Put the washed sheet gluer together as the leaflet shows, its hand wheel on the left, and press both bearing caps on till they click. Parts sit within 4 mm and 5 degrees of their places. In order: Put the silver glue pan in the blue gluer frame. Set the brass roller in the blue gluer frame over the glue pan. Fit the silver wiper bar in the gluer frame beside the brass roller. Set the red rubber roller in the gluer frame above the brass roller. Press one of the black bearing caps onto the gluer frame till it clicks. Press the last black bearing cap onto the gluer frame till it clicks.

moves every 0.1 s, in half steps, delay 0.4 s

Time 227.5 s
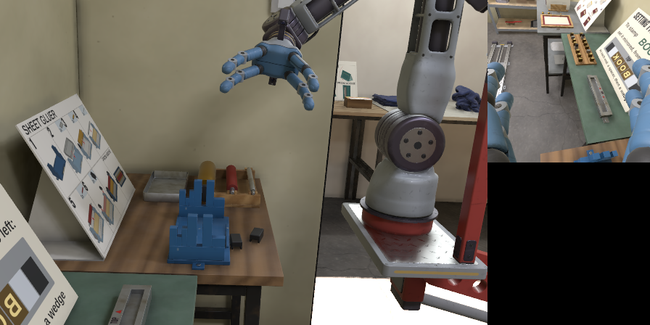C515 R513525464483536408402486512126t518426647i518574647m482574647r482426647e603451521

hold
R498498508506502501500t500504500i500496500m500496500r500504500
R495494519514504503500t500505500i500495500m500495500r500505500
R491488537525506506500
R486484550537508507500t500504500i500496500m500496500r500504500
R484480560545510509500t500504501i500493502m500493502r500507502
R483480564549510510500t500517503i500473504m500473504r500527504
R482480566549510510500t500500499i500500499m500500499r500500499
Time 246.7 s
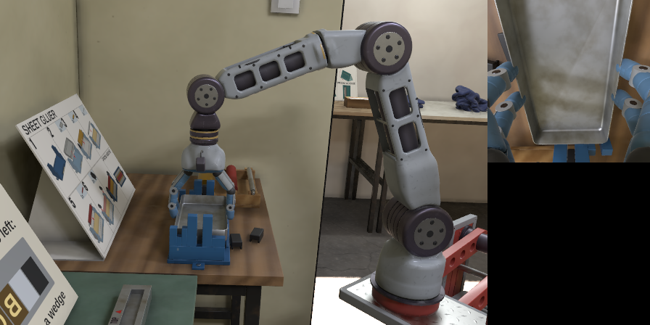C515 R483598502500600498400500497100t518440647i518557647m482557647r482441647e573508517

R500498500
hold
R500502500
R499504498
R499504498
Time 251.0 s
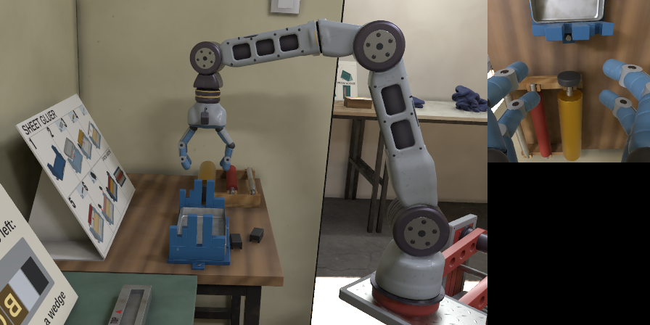C515 R482582544500600498400499497074t518452647i518542647m482542647r482459646e574508529

R496520585i500496500m500495500r500504500
R497530549t500503500i500505500m500505500r500495501
R498532516
R500520502t500501500
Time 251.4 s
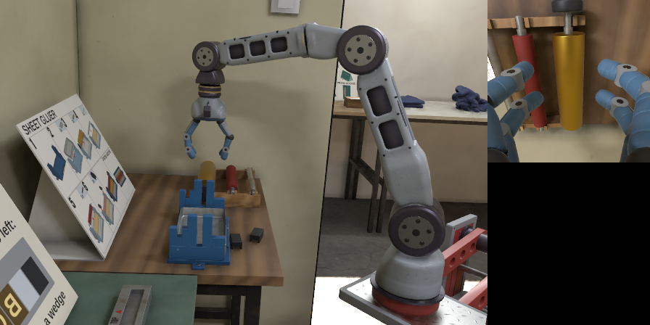C515 R481583572499600499400499497064t518456647i518536647m482537647r482464646e569511539

R500508500502500500500r500498500
hold
hold
R498518500
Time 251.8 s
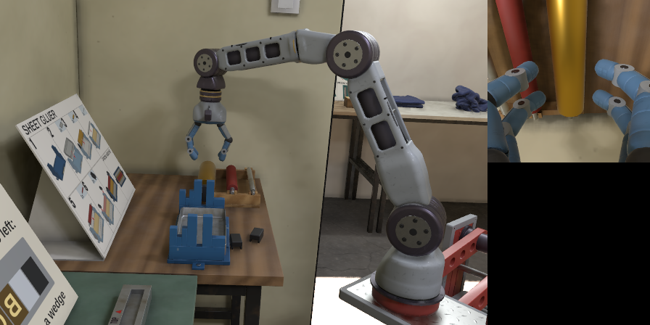C515 R480589584498600499400498497058t518462647i518536647m482536646r482464647e566513544

R498538500
R498552500
R498550500
R499542498
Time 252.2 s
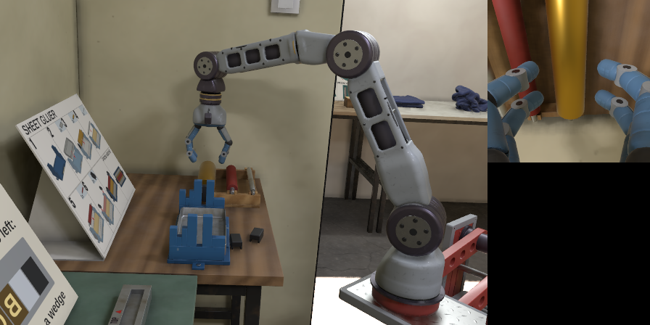C515 R480590584498600500400498497060t518462647i518538646m482538646r482462647e566513544

R500530498
R500516500
hold
hold
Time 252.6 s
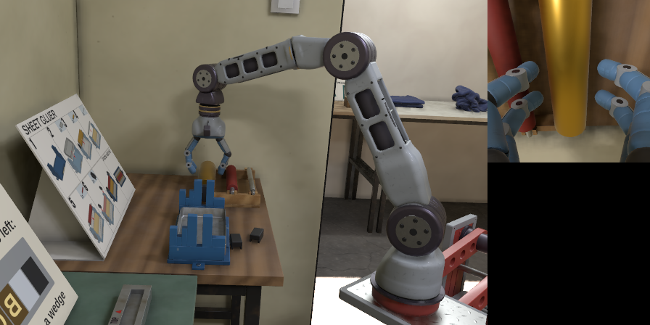C515 R480599584498600500400498497060t518462647i518538646m482538646r482462647e564514545

Rt500502500i500498500m500498500r500502500
Rt500505500i500495500m500495500r500505500
Rt500509500i500491500m500491500r500509500
Rt500505500i500495500m500495500r500505500
Rt500502500i500495500m500495500r500505500
Ri500499500m500499500r500502500
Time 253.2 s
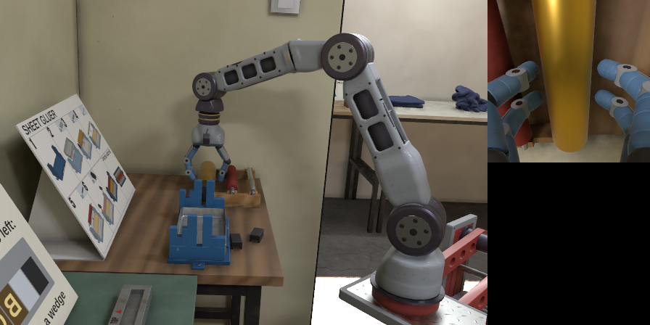C515 R480603584498600500400498497060t518462647i518538646m482538646r482462647e563515545

Rt500515496i500480495m500480495r500521494
Rt500529490i500462485m500462485r500540484
Rt500538483i500451474m500451474r500551473
hold
Rt500536484r500549474
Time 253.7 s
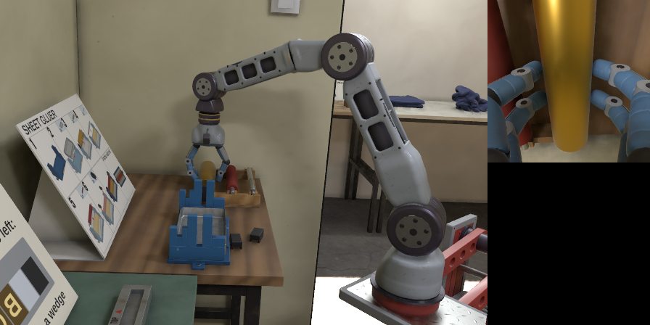C515 R480603584498600500400498497048t518467647i518531647m482531646r482468647e563515545

Rr500548474
Ri500452474
R500494500
R500470500
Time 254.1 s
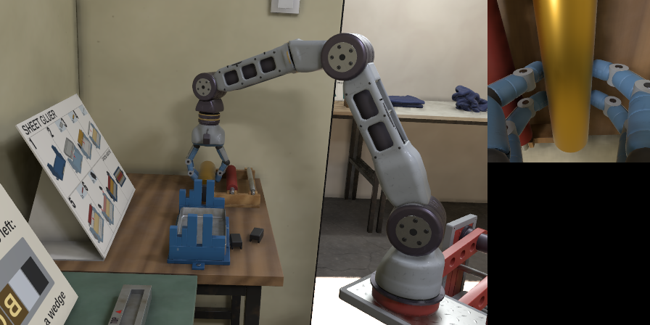C515 R480603584498600500400498497043t518470646i518529646m482529646r482471646e563515545

R500440500
R500410492
R502394476500500502500
R503406445499500504500
R506434415499500506500
R506464395499500506500
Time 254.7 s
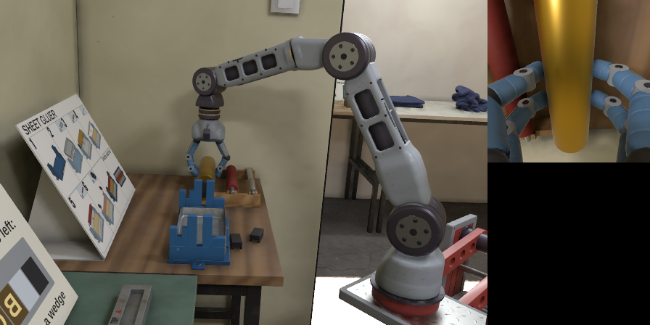C515 R480598584498600500400498497043t518471646i518529646m482529646r482471646e564514544

R508478389500500508500
R508488387498500508500
R508490387498500508500
R506492386498500508500
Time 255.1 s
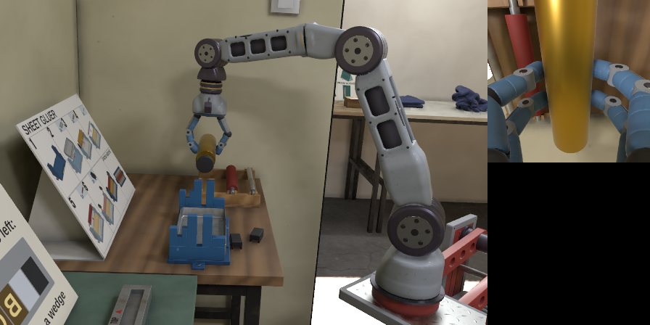C515 R480580573496600500400496497043t518471646i518529646m482529646r482471646e571510538

R508490387498500508500
R508490389498500508500
R508492389498500508500
R508496387498500508500
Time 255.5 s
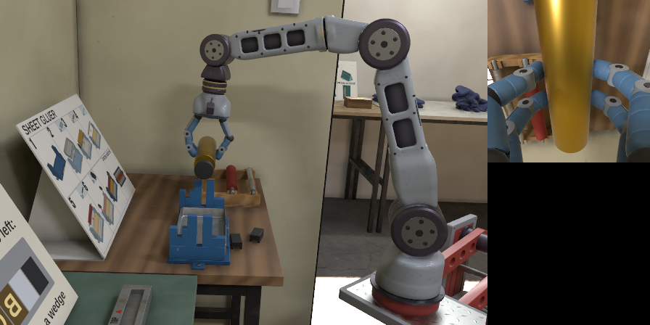C515 R482578549490599500401490497043t518471646i518529646m482529646r482471646e580506529

R508500389498500508500
R506514407497500505500
R504528429497500505500
R503536462
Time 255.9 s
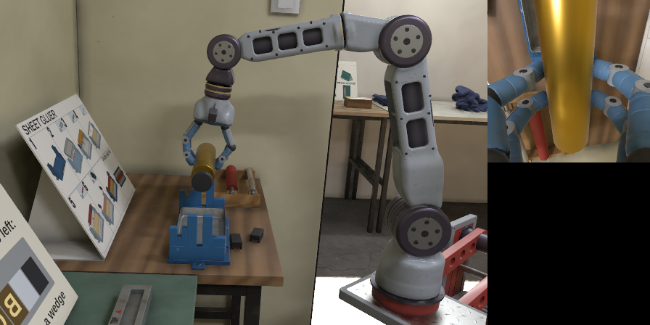C515 R483577525484599500401484497043t518471646i518529646m482529646r482471646e586504523

R501532488
R500518500
hold
hold
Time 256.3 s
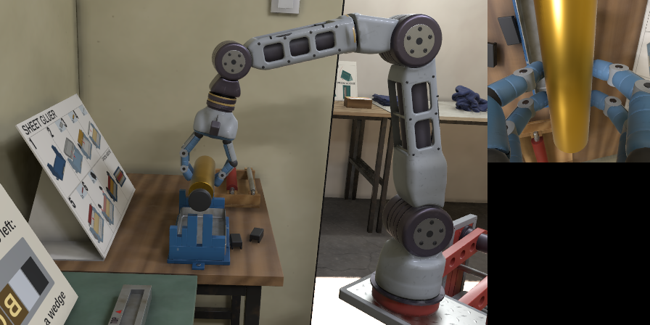C515 R484580504480598500402480498043t518471646i518529646m482529646r482471646e589504519

R500496502
hold
R500496500
R500496498
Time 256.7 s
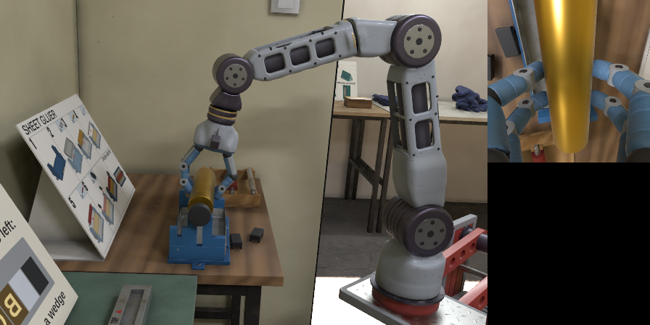C515 R484585503479598499402479498043t518471646i518529646m482529646r482471646e588504519

R499500498496500499500
R500504500
R500506500
R500506500
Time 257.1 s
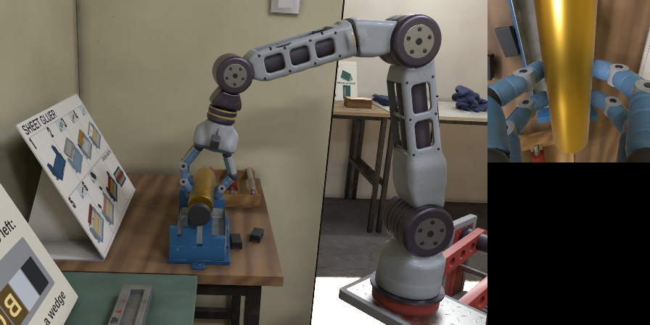C515 R484585503479598499402479498043t518471646i518529646m482529646r482471646e588504519

R500506500
R502502500
hold
R500498500500500502500
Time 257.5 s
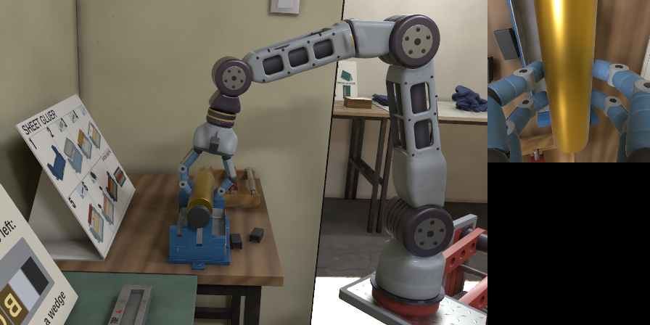C515 R484587503480598498402479498043t518471646i518529646m482529646r482471646e587504519

hold
hold
R500514500500500500500
R500532500
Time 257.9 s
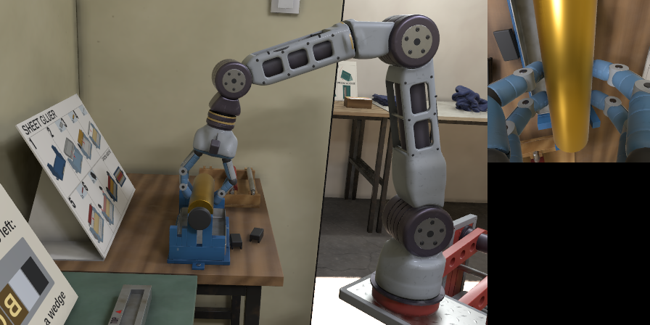C515 R484588502480598497402479498043t518470646i518529646m482529646r482471646e587504519

R500544500
R500544500
R500538500
R500528500
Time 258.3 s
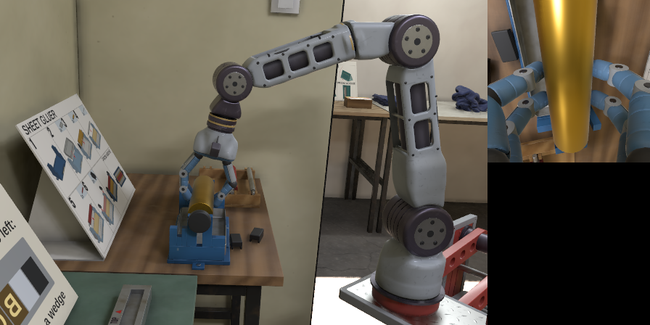C515 R484591502479598497402479497043t518470646i518529646m482529646r482471646e587504519

R500518500
R500512500
Rt500535485i500452473m500452474r500548475
R500500500
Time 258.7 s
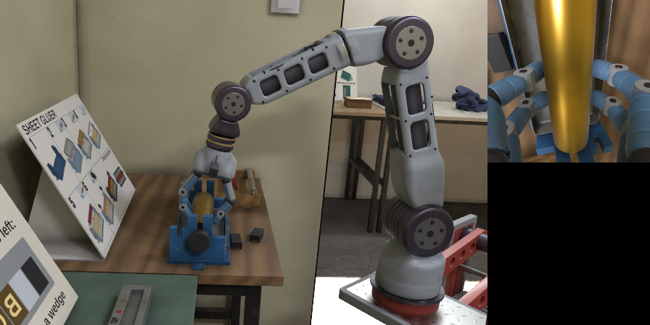C515 R484600502479598497402479497043t518470646i518529646m482529646r482471646e584505518

hold
hold
R500496500
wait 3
R500500500t500522493i500468488m500468488r500531489
Rt500504499i500494499m500494499r500506499
R500500500500500500500t500499500i500500501m500500501r500500501
Ri500501500m500501500r500499500
Rt500499500
Ri500500499m500500499r500500499
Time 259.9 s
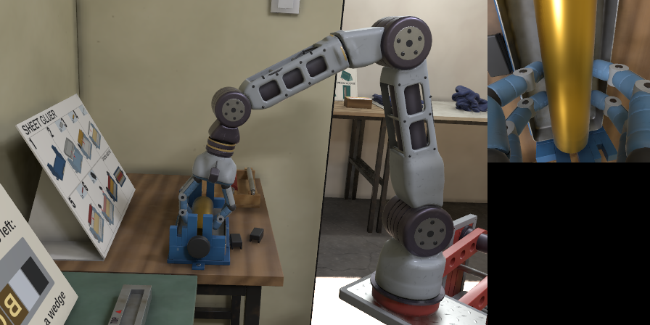C515 R484603502479598498402479497043t518470646i518529646m482530646r482471646e583505518

Rt500497500i500503500m500503500r500497500
Rt500495500i500506500m500506500r500494500
Rt500495500i500506500
Rt500498500i500503500m500503500r500497500
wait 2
R506478501t500502500i500497500m500497500r500503500
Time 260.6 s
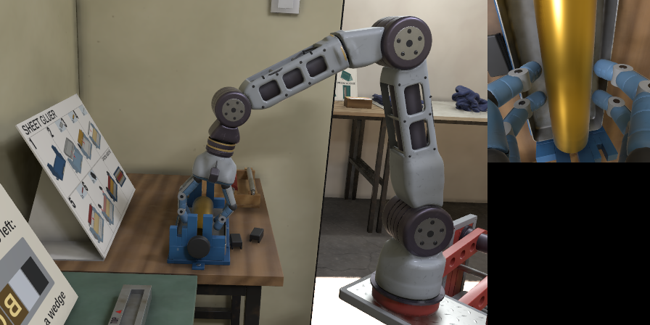C515 R484603502479598498402479497055t518464646i518535647m482535646r482465647e583505518

R512452503t500506500i500494500m500494500r500506500
R520422511t500509500i500491500m500491500r500509500
R527410523500500502500t500511500i500489500m500489500r500511500
R538422554500500508500t500502500i500495499m500495499r500505499
R547454587499500512500t500514497i500479494m500479494r500521494
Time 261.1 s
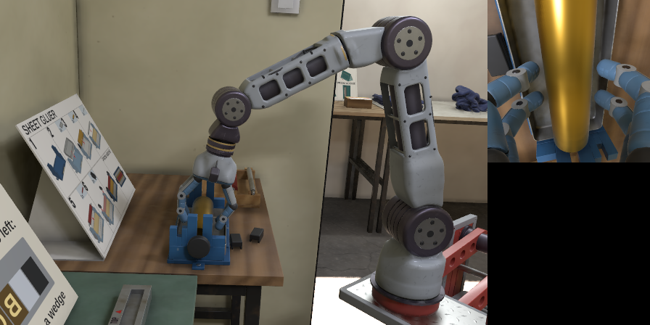C515 R484602502479598498402479497058t518463646i518537647m482537646r482463646e584505518

R551482607501500513500t500501500i500498500m500499500r500501500
R549502612501500515500t500503500i500499501m500499501r500501501
R547512614501500515500t500508498i500489497m500489497r500511497
R547514614501502515500t500499501i500502501m500501501r500499501
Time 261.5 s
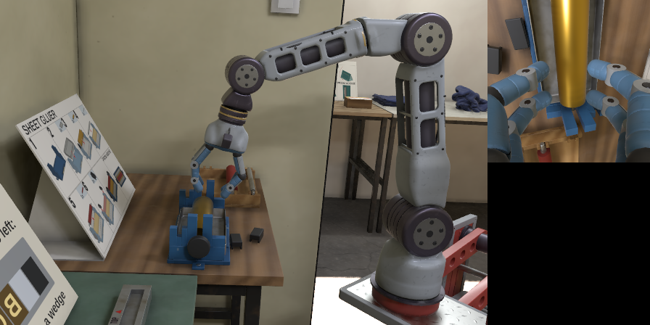C515 R489586506477597497403477497038t518473646i518527647m482527646r482472647e596502521

R547516614500502516500t500504500i500494499m500494499r500506499
R547516614500500516500t500495502i500508503m500508503r500492503
R547516614503500515500
R545516613503500515500
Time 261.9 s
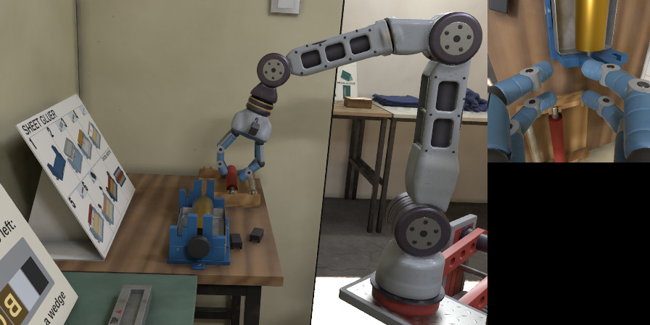C515 R499583529467594497406467497028t518477646i518521646m482522646r482478646e613501522

R544516611501500515500
R541516606501502515500
R534516590501502513500i500501500
R524516572502500511500
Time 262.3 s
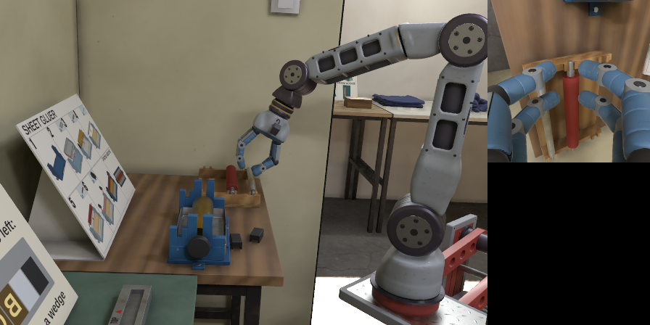C515 R510586556455589497411454497025t518479646i518520646m482520646r482480646e619502518

R508520545
R496520524501500502500
R494514509
hold
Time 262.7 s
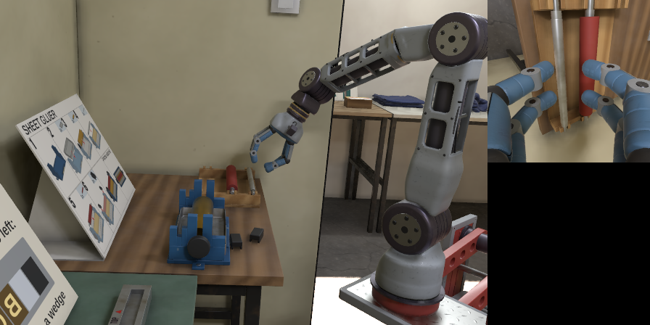C515 R518589576446584497416446498028t518478646i518522647m482522647r482478647e615502517

hold
hold
R493512504
R482528508
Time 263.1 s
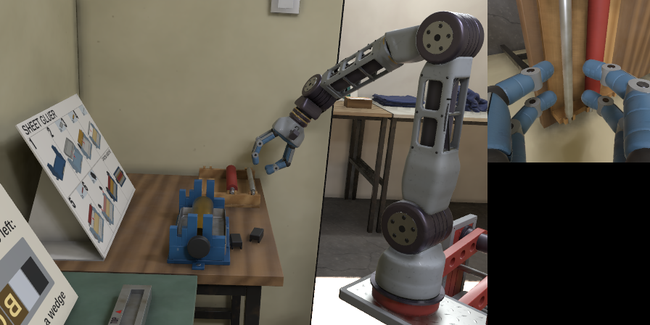C515 R520593585443582498418443497029t518478647i518522647m482522647r482478647e611501521

R474540504
R471542501
R474538498
R482528498
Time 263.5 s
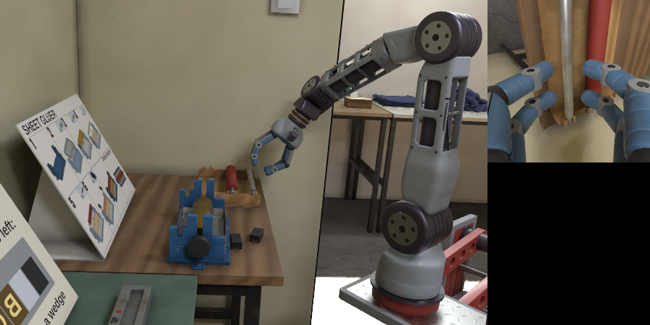C515 R519594585443582498418443497029t518478647i518522647m482522647r482478647e610501522

R492512500
R496504501
hold
hold
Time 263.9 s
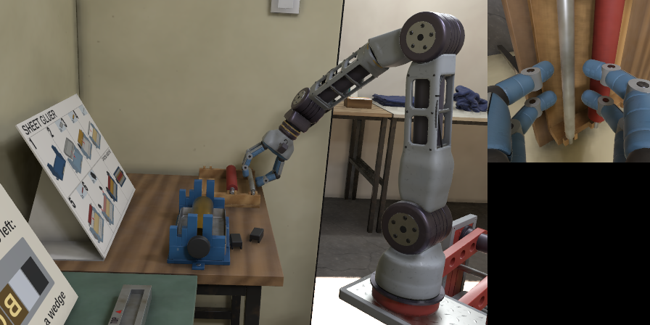C515 R513602586443582498418443497029t518478647i518522647m482522647r482478647e604502528

Rt500502500i500498500m500498500r500502500
Rt500505500i500494500m500495500r500505500
Rt500508500i500491500m500491500r500509500
Rt500510500i500494500m500493500r500505500
Rt500505500i500494500m500495500r500505500
Rt500501499i500498499m500499499r500502499
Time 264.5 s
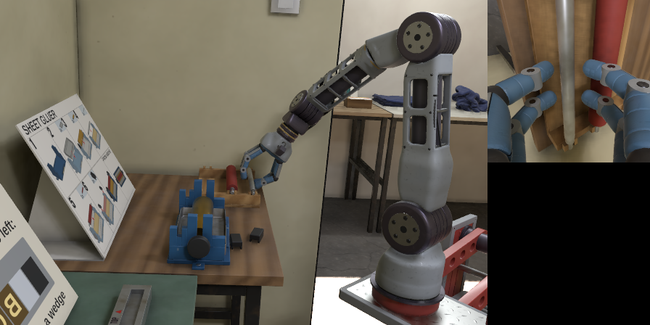C515 R512604586443582498418443497028t518478646i518522647m482522647r482478647e603502530

Rt500504498i500492497m500493497r500507497
Rt500509496i500487494m500487494r500513494
Rt500511495i500484493m500484493r500516493
hold
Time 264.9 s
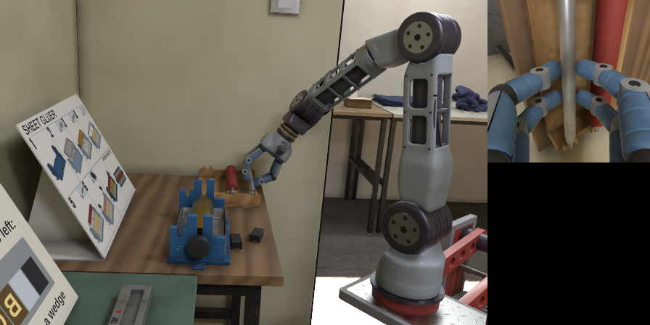C515 R512604586443582498418443497013t518486647i518515647m482515647r482485647e603502530

Ri500486494m500486495
hold
hold
Rm500486494
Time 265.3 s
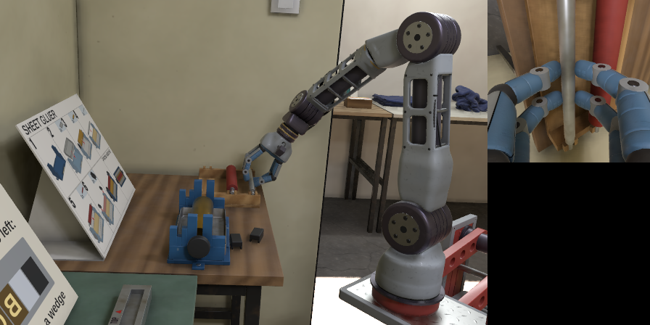C515 R512604586443582498418443497010t518487646i518513646m482513645r482486646e603502530

hold
R500496500
hold
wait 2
R497480493500500498500
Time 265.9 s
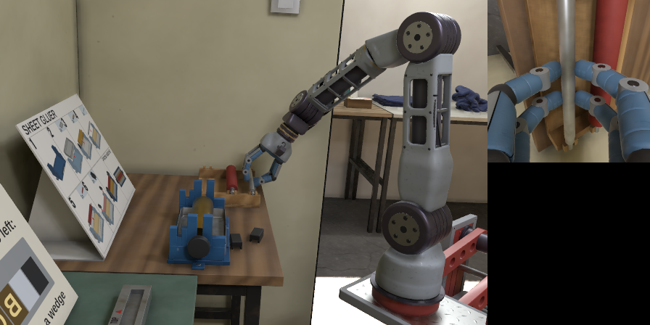C515 R512604586443582498418443497010t518487646i518513646m482512646r482487646e603502530

R492460482499500494500
R481454459501500488500
R470462435501500480500
R464464419502500476500
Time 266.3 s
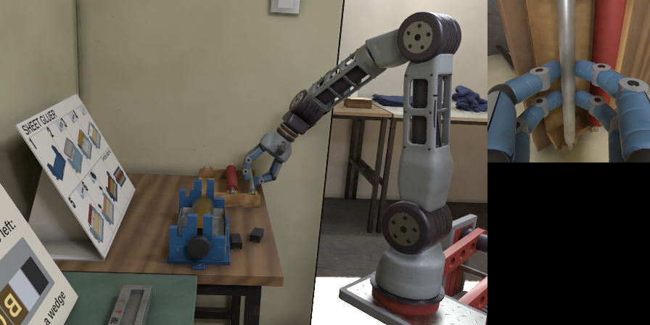C515 R512604586443582498418443497010t518487646i518513646m482512646r482486646e603502530

R457464412500500473500
R453464405501500471500
R452468400501500469500
R451468396499500469500
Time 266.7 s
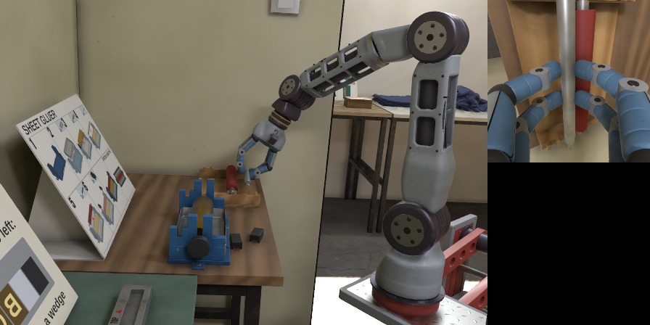C515 R507595575452588498412452497010t518487646i518512646m482512646r482486646e606501525

R449468395499500469500
R449468395499500469500
R449468395499500469500
R449470395499500469500
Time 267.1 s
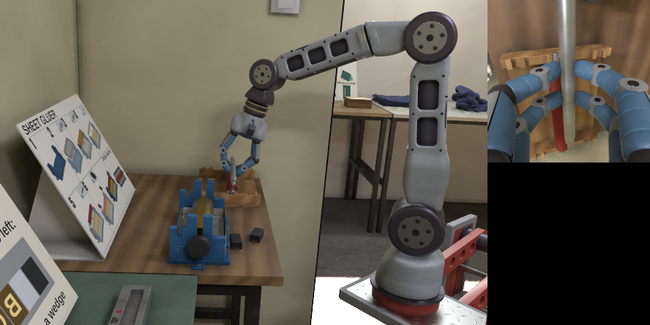C515 R498588555472596500404472496010t518487646i518512646m482512646r482486646e602502526

R449472395499500469500
R449478395499500469500
R450488400499500469500
R456508409498500473500
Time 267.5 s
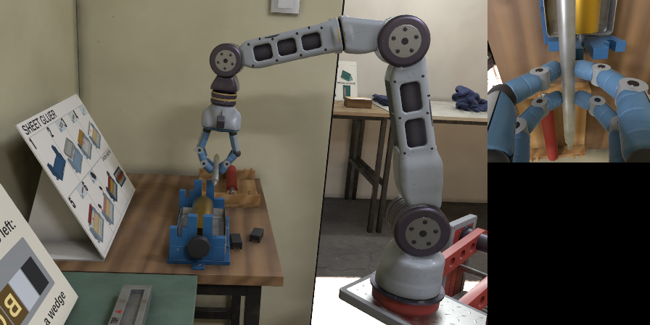C515 R487581532495600500400495496010t518487646i518513646m482512646r482487646e586504525

R464528426499500477500
R478548456
R490560483499500496500
R499550498
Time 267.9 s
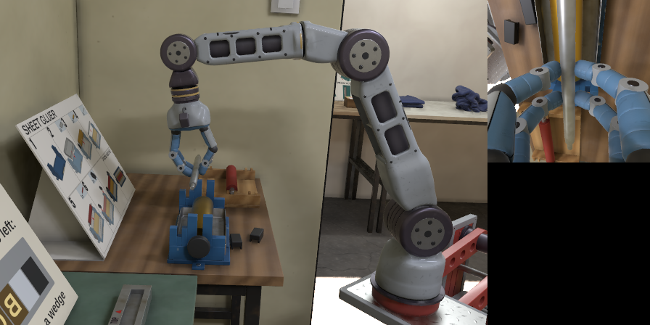C515 R478578513515599500401515496010t518487646i518513646m482512646r482487646e563512519

R500536500
R502516500
hold
hold
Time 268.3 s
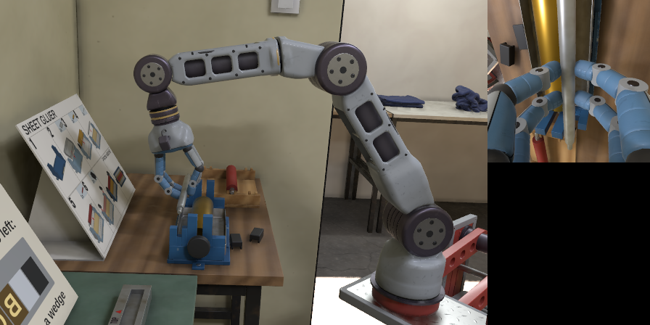C515 R473587502526597500403526496010t518487646i518513646m482512646r482487646e551520515

hold
R500500500
R499504498
R499506498
R499508498
